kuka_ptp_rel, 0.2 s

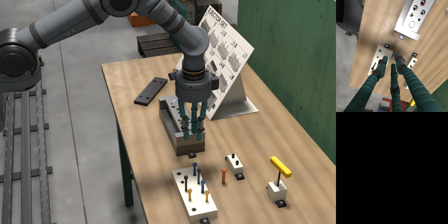R joints 9 -7 57 80 -13 50 9, 660 -37 149, 0 0 -100, 40 92 0, 27. Torso joints 939. Base. Camera 336 -1077 966, 19 80 -56, 97 -25 -2

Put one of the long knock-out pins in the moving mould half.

PTP_REL {A1 2.76, A2 1.80, A3 0.47, A4 -0.34, A5 0.08, A6 -0.23, A7 -2.16}
